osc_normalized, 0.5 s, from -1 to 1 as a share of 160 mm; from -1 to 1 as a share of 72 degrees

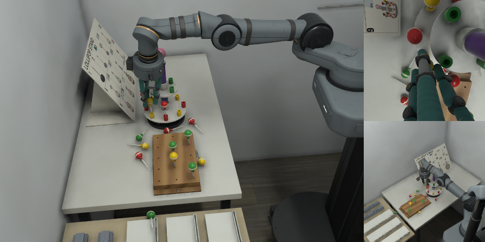R 722 -66 129, 10 -17 -98, -58 -81 8, 30. Base. Camera 522 1007 906, 6 -77 -63, -100 -4 -4

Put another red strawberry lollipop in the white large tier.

[-0.008, 0.130, 0.156, 0.035, -0.024, -0.149, 0.43, 0.000, 0.000, 0.000]
